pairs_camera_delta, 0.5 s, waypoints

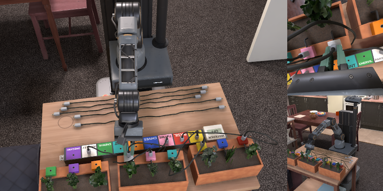R -52 191 1127, -1 92 38, -100 -1 0, 13. Base. Camera 1886, 0 -61 -79

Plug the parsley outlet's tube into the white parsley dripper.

position x=+0 y=+7 z=+8 grip=-12 | base forward=+0 left=+0 turn_left=+0.0
